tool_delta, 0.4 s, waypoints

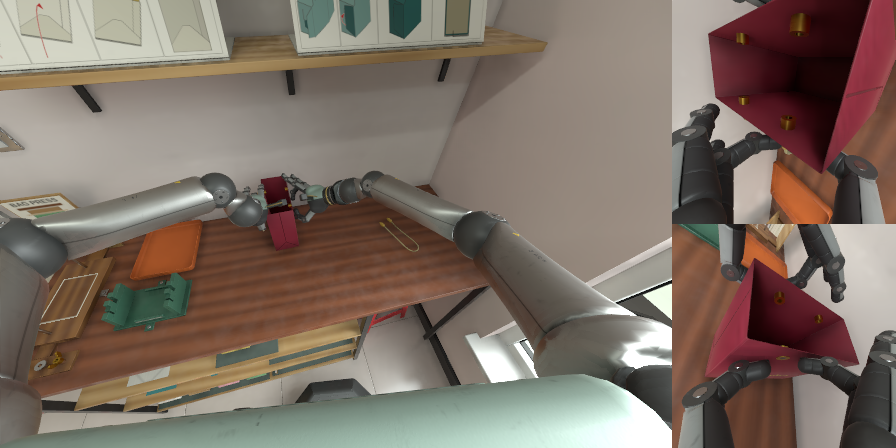R -152 551 558, -85 47 22, -19 -67 72, 27, tips 0 -23 127, 23 100 131, 0 22 130, -23 100 131. L -257 548 529, -18 70 69, 20 71 -68, 5, tips 0 14 128, 23 -79 145, 0 -8 130, -23 -79 145. Base. Camera 722, 0 76 65, 100 0 0

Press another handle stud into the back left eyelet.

R510500509500501500482t500506498i500494505m500488496r500494505 L511501499500501500495t500485490i500500500m500526480r500500500 B500500500
